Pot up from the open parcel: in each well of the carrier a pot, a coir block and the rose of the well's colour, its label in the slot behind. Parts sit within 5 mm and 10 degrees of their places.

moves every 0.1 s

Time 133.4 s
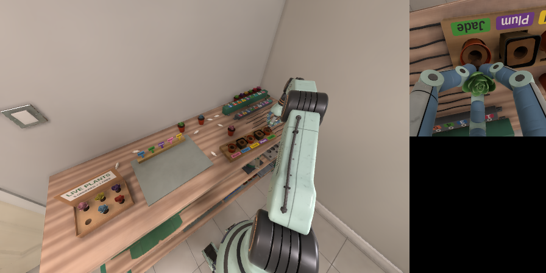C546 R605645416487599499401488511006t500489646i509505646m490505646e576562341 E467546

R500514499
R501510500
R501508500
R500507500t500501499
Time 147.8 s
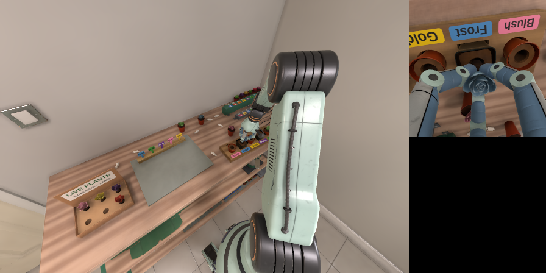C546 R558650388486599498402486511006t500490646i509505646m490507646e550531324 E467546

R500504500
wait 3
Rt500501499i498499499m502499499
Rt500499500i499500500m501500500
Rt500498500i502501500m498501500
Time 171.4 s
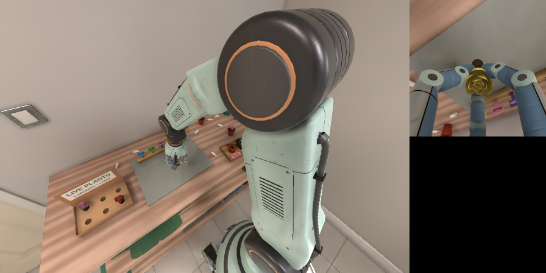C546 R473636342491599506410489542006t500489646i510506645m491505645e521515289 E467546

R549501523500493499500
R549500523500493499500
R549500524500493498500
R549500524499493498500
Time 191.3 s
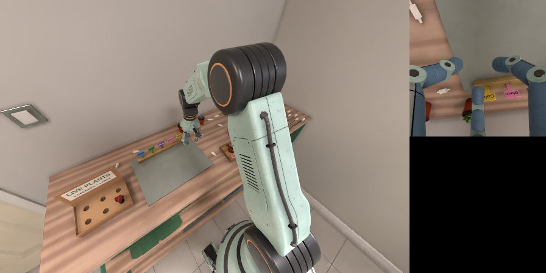C546 R479637376495600500400495503043t500470646i526515646m474515646e518526311 E467546

R447500497500496499500
R448500497500496499500
R448500498500495499500
R447501498500495499500
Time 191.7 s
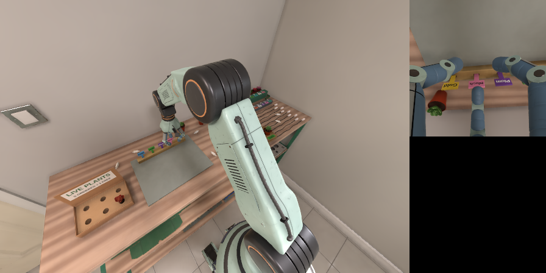C546 R456637375498600499400498496043t500470646i526515646m474515646e506533313 E467546

R448501498500496499500
R448501498500496499500
R450501498500497499500
R457502498500498499500
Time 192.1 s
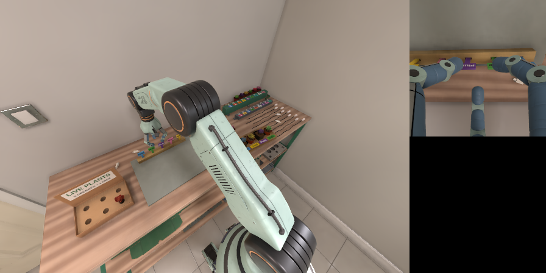C546 R436637374500600499400500491043t500470646i526515646m474515646e493545316 E467546

R465504498500498500500
R477509499
R489512500
R496509501
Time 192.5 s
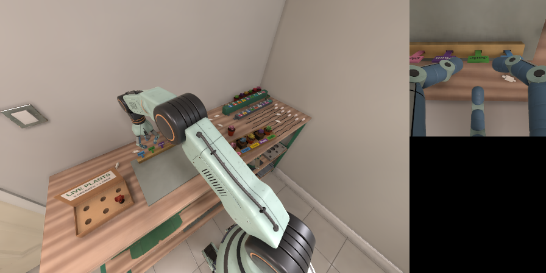C546 R425642373501600499401501490043t500470646i526515646m474515646e487553317 E467546

R499503500
hold
hold
R500508500t500505500i496498500m504497500
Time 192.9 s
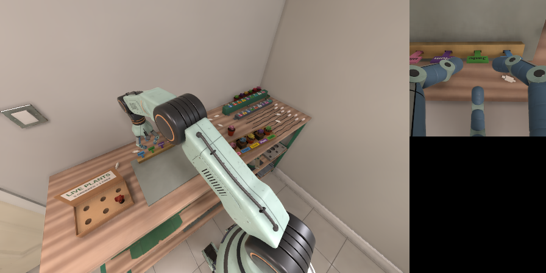C546 R425642373500600499401500490043t500471646i526515646m474515646e486554317 E467546

R500516501t500501500i499499500m501499500
R500521501t500504499i495497499m505497499
R500522500t500504500i496498500m504498500
R500519500
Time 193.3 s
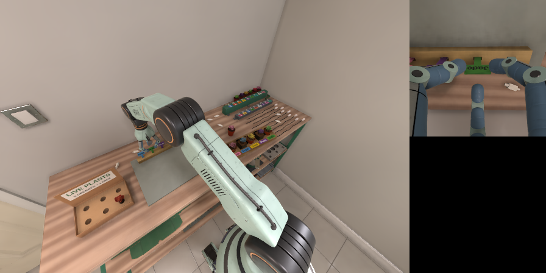C546 R425651373501600499401501490033t500476646i521512646m479512646e485557319 E467546

R500514500t500503501i497499501m503498501
R500507500t500504500i497498500m503498500
Rt500503499i497498499m503498499
R500500500t500502500i498499500m502499500
Rt500502499i497498499m504498499
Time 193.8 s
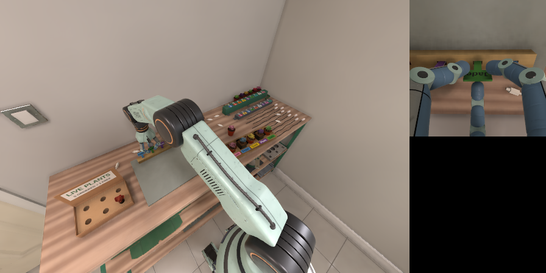C546 R425654373500600499401500490025t500480646i518510646m482510646e484558319 E467546

Rt500503501i497498501m503498501
Rt500504501i497498501m503498501
Ri497498501m503498501
Rt500505500i495498500m505498500
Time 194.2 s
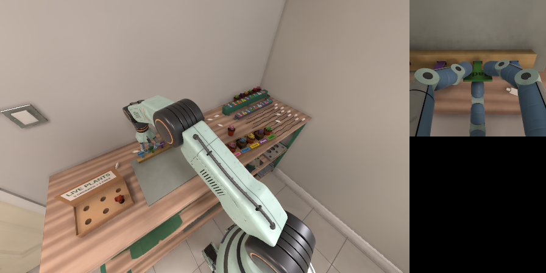C546 R425654373500600499401500490017t500484647i515508647m485508647e484558319 E467546

Rt500506500i495497500m505497500
Rt500506500i495497500m505497500
Rt500506500i495497500m505497500
Rt500506499i495497499
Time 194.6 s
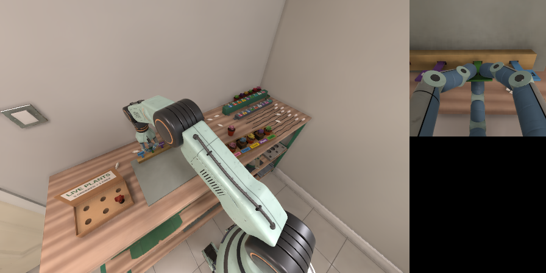C546 R425654373500600499401500490006t500490647i510505647m490506648e484558319 E467546

Rt500501499i494497499m501499499
Rt500503498i496498497m506496496
Rt500506496i493497495m511493493
Rt500508496i492497495m512493493
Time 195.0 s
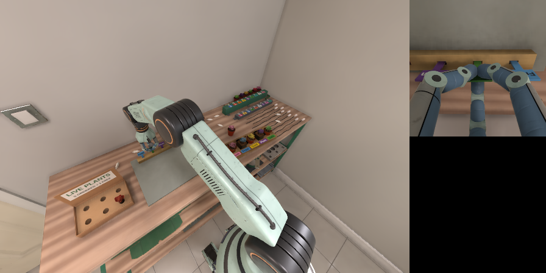C546 R425654373500600499401500490002t500491647i507503646m491505647e484558319 E467546

R500498500m511494494
R500490500t500506497i492496495
R501479500i492496496m510494495
R504468501
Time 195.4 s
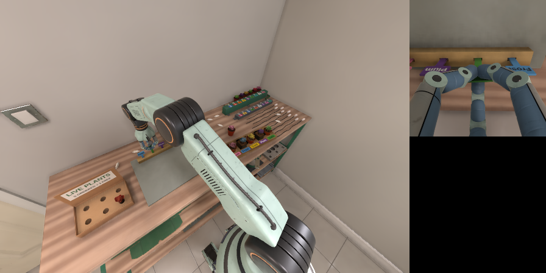C546 R425651373501600499401500490001t500492646i507503646m491505647e485556318 E467546

R511461503t500506497
R524462506m510493494
R536467510
R544475512500501500500
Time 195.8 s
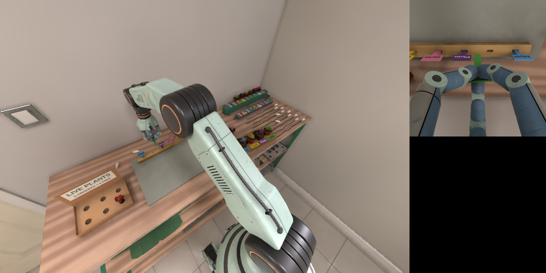C546 R434633376500600499401500490001t500492646i507503646m491505647e493546317 E467546

R548483514501501500500
R551489515501501500500
R552494515
R552497515500501500500
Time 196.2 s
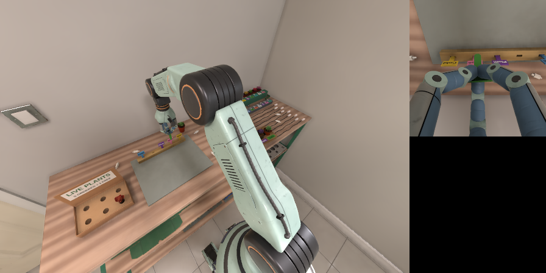C546 R456628383499600500400499491001t500492646i507503646m491505647e505536316 E467546

R552498515501501500500
R553499514
R551500514501501499500
R551500515
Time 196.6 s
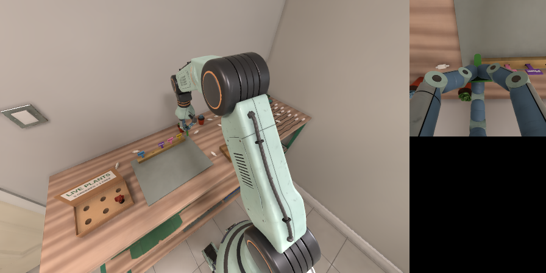C546 R479627389499600502400499493001t500492646i507503646m491505647e516531316 E467546

R552500515500501500500
R552500515501502500500
R552500514
R552500515501501500500
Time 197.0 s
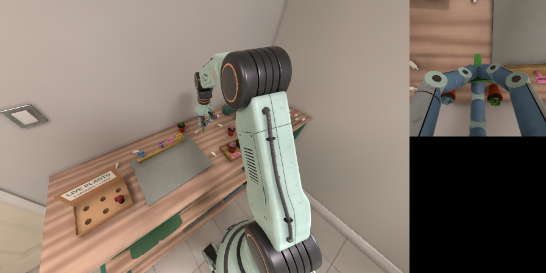C546 R499627395498600502400498494001t500492646i507503646m491505647e525529317 E467546

R551500515
R551500514501501500500
R552500515
R552500515501501500500
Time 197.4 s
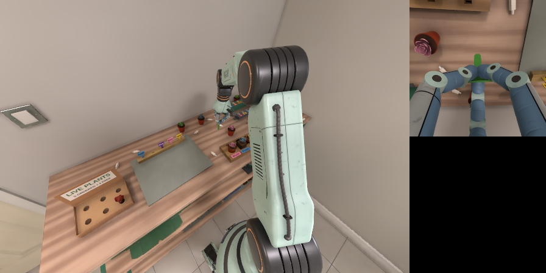C546 R524627403497600503400497496001t500492646i507503646m491505647e533529321 E467546

R552500515501502500500
R552501514
R551500515
R552500515501501500500
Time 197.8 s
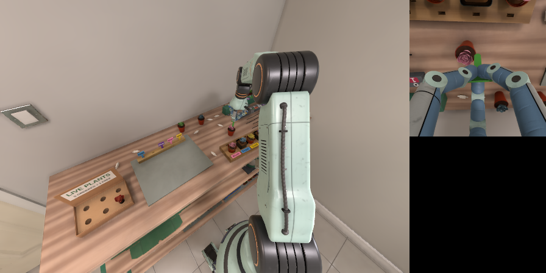C546 R544628408496600504400497497001t500492646i507503646m491505647e543533325 E467546

R552500515
R553501514501501500500
R552502515
R551503515500501500500
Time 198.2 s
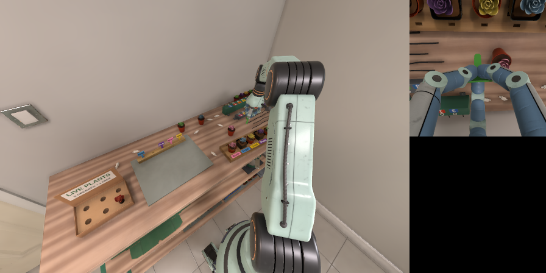C546 R570628416496600505400496499001t500492646i507503646m491505647e553539331 E467546

R551504515
R551508514501501500500
R548512513
R538518511501501500500
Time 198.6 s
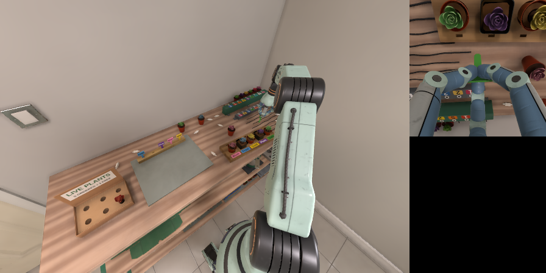C546 R590630421495600506400495500001t500492646i507503646m491505647e566552338 E467546

R527522509
R515522505
R505518502
R501510500
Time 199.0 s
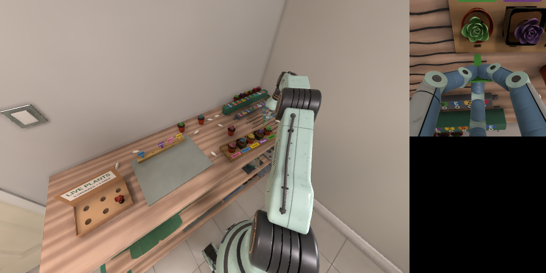C546 R600640425495600506400495501001t500492646i507503646m491505647e571560341 E467546

hold
hold
hold
R499504500499501500500
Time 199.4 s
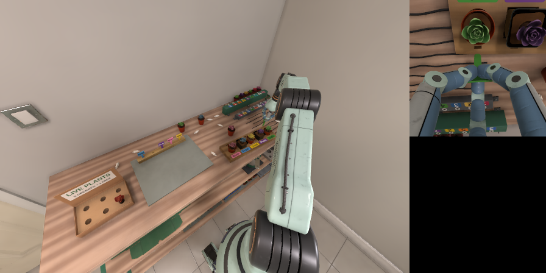C546 R600641425495600506400495501001t500492646i507503646m491505647e571560342 E467546

R500509500498502500500
R500511501498502499500
R500511501498502499500
R500512500
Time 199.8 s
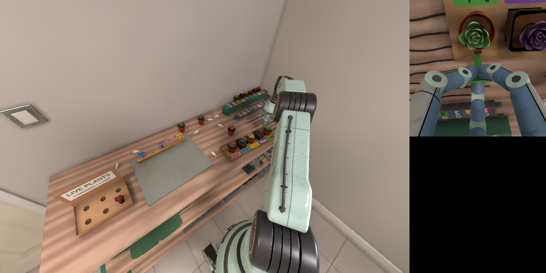C546 R600646425496600503400496504001t500492646i507503646m491505647e571563343 E467546

R500512500
R500511500
R499511500
R500511500
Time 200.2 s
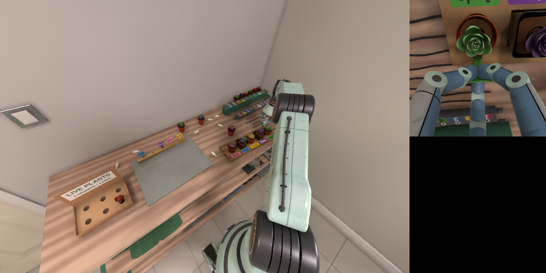C546 R600651425496600503400496504001t500492646i507503646m491505647e571565344 E467546

R500509500
R500505500
hold
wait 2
Rt500503499i496498498m505497498
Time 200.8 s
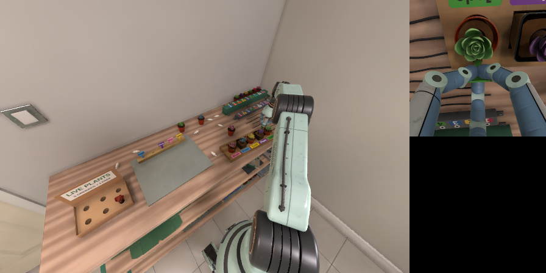C546 R600653425496600503400496504001t500492646i507503646m491505647e571566344 E467546

Rt500501500i499500500m501500500
Rt500498500i502501500m498501500
Rt500496500i504502500m497502500
Rt500494500i506504500m495503499
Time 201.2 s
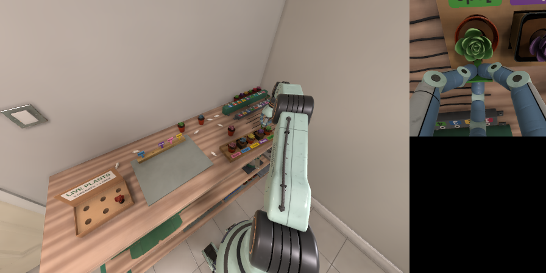C546 R600653425496600503400496504004t500491647i508503647m489506648e571566344 E467546

Rt500494500i505504500m496502499
Rm498501499
hold
R500495500i501501500
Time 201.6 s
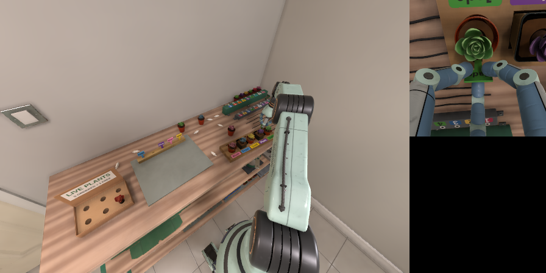C546 R600653425496600503400496504016t500484647i513507646m486508647e571566344 E467546

R500485500
R494476498
R482473495
R468475492500499500500
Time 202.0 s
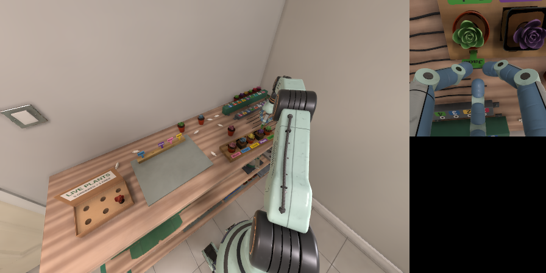C546 R596644424496600503400496504016t500484647i514508646m486508647e568560342 E467546

R457482489
R450489488499499500500
R448493487499499500500
R449496487
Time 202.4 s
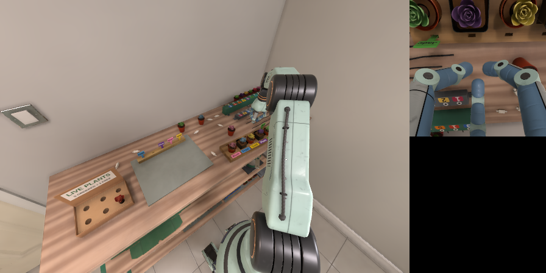C546 R576638418497600503400496502016t500484647i514508646m486508647e557547337 E467546

R449498487500498500500
R448499487499498500500
R447500486499498500500
R448500487
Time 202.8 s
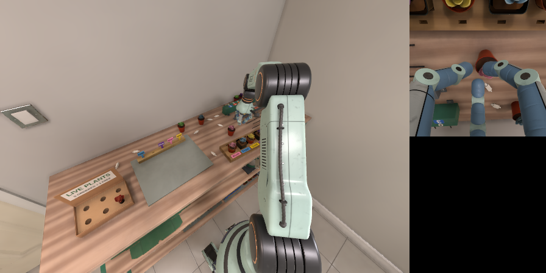C546 R553637412497600503400497500016t500484647i514508646m486508647e545539331 E467546

R448500487499499500500
R448500487499498500500
R448500487
R448500487499498500500
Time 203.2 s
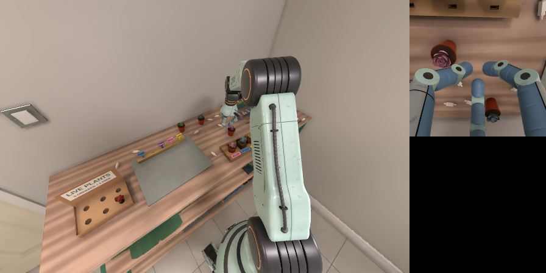C546 R530637406498600502400498498016t500484647i514508646m486508647e535535327 E467546

R448500487
R448500487500498500500
R448500487
R448500487499499500500
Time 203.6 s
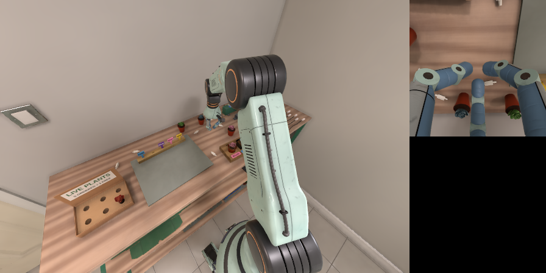C546 R507637401499600502400499495016t500484647i514508646m486508647e526534324 E467546

R448500487499498500500
R448500487499498500500
R447500487
R448500487499499500500
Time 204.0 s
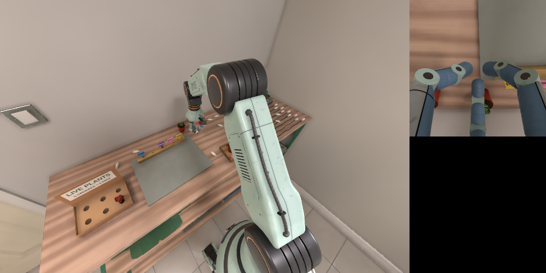C546 R485637395500600500400500493016t500484647i514508646m486508647e516536322 E467546

R448500487499498500500
R448500487
R448500487500499500500
R449501487500498500500
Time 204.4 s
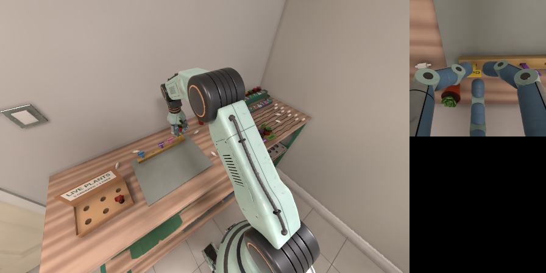C546 R462637389501600500400501491016t500484647i514508646m486508647e505541321 E467546

R449501487
R453502488
R460502490
R470505493499499501500
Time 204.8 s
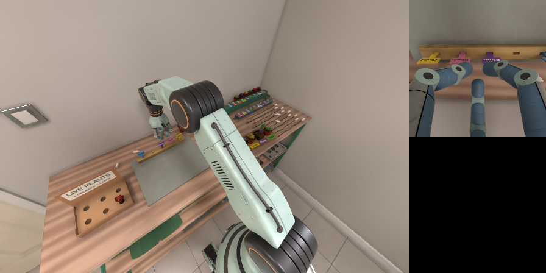C546 R443638384501600500401501490016t500484647i514508646m486508647e495548321 E467546

R483511496
R493512498500500500500
hold
R500501500
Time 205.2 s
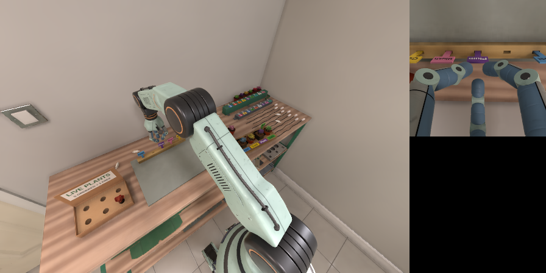C546 R437642382501600499401501489016t500484647i514508646m486508647e492552321 E467546

hold
hold
R500508500t500496500i503502500m497502500
R500516500
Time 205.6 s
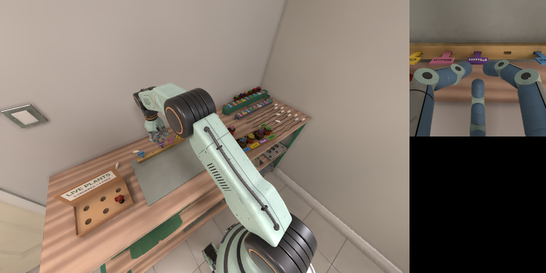C546 R437643382501600499401501489017t500483647i515508646m486509647e492552322 E467546

R500521501
R500521501
R500519500m499500500
R500514500
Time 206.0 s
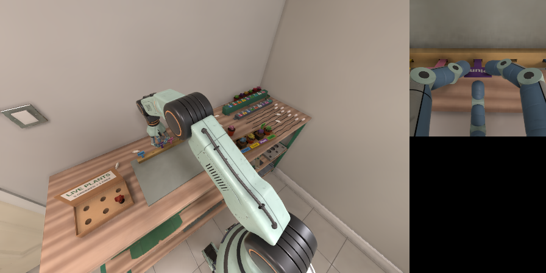C546 R437653382501600499401501489023t500480647i517509646m483510647e491556323 E467546

R500508500
hold
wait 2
Rt500505500i496498500m504497500
hold
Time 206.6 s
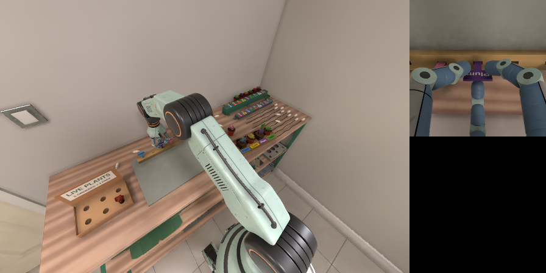C546 R437654382501600499401501489020t500482647i516509647m484509647e490557323 E467546

Rt500505500i496498500m504498500
Rt500505500i496498500m505498500
Rt500505500i496498500m505498500
Rt500505500i496498500m505497500
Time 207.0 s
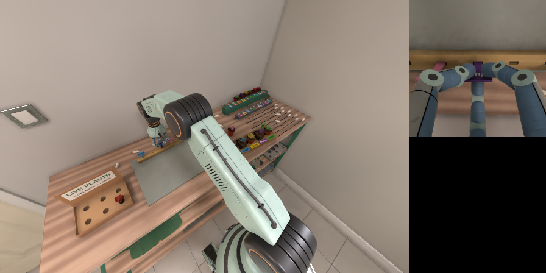C546 R437654382501600499401501489008t500489647i511506647m489506647e490556323 E467546

Rt500505500i496497500m505497500
Rt500505500i495497500m501499500
Rt500500499i495497500
Rt500499499i494497499
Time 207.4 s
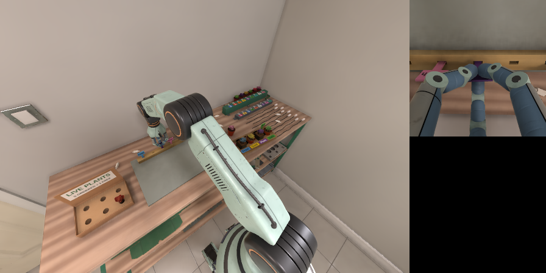C546 R437654382501600499401501489004t500491647i508504648m490506648e490556323 E467546

Rt500505498i496498497m508495496
Rt500509497i492496494m512493494
R500494500t500509496
R500484500
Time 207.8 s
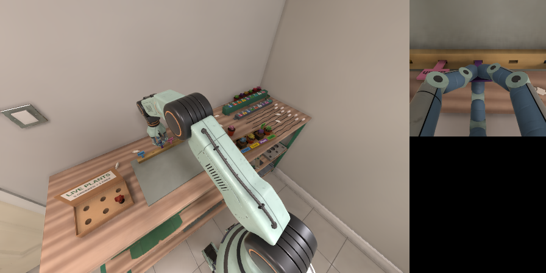C546 R437652382501600499401501489001t500493647i507503646m491506647e490556323 E467546

R503472500
R508463501
R518460504500501501500t500507497
R532465507
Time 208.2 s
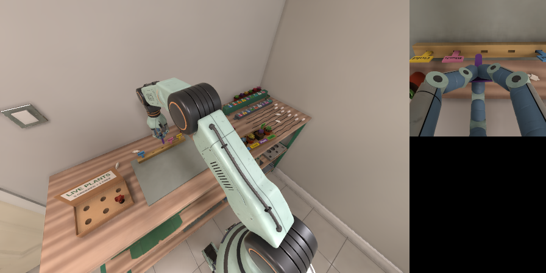C546 R442637384500600499400500490001t500493646i507503646m491506647e495548321 E467546

R543471509501501500500
R549480510
R552487511500501500500
R553493512500501500500
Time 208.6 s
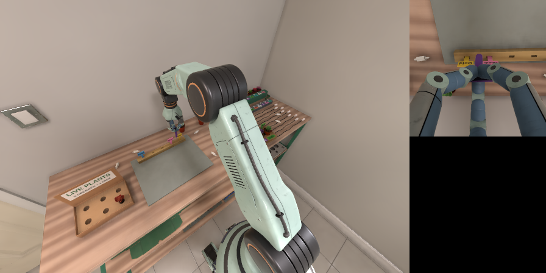C546 R464628388499600500400499491001t500493647i507503646m491506648e507537319 E467546

R554496512501501500500
R554498512501501500500
R554499512501501500500
R553500512501502500500
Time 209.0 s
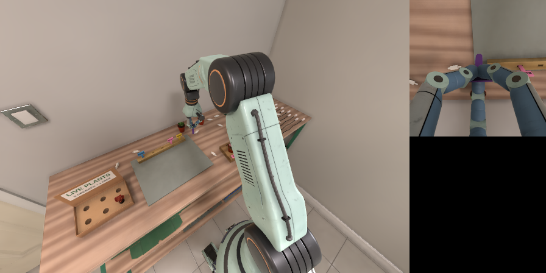C546 R487628394498600502400498493001t500493647i507503646m491506648e518531318 E467546

R554500512
R554500511501501500500
R554500512501501500500
R554500512
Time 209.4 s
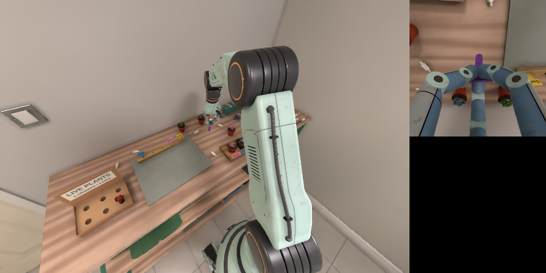C546 R508628398497600503400497495001t500493647i507503646m491506648e527529319 E467546

R553500511501502499500
R553500511
R554500512501501500500
R553500512501501500500
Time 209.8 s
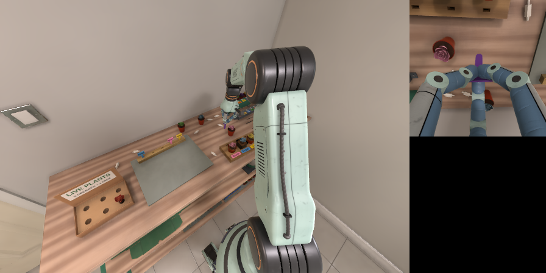C546 R535628404497600504400497497001t500493647i507503646m491506648e536529321 E467546

R553500512501501500500
R553501511501502500500
R553501512
R553503512501501500500
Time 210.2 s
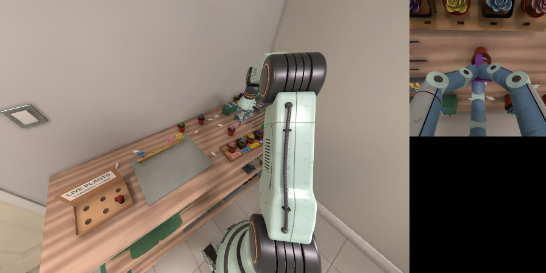C546 R558628410496600505400496499001t500493647i507503646m491506648e546533325 E467546

R553506512
R552509511501501500500
R546513510
R536518508
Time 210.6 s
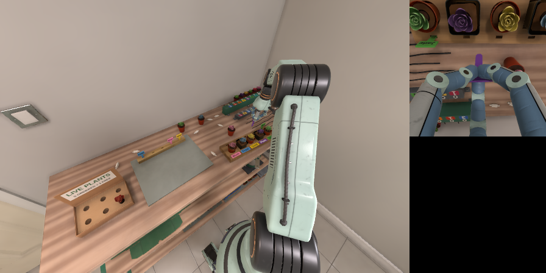C546 R579633415495600506400495500001t500493647i507503646m491506648e557540331 E467546

R524521505
R511520503
R502515501500501500500
hold
